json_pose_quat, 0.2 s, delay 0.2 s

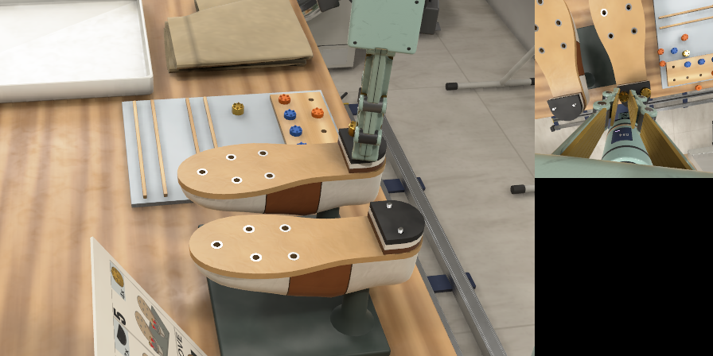R 483 -81 1075, 0 0 -100, -33 -95 0, 20. Base. Camera 818 810 1737, -17 -77 -62, -98 18 5
{"arm": {"position": [0.483, -0.081, 1.075], "rotation": [0.001, 0.986, -0.166, -0.001], "gripper": 0.020}, "base": [0.000, 0.000, 0.000]}

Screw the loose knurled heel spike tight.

{"arm": {"rotation": [0.001, 0.878, -0.478, -0.001], "gripper": 0.010}}
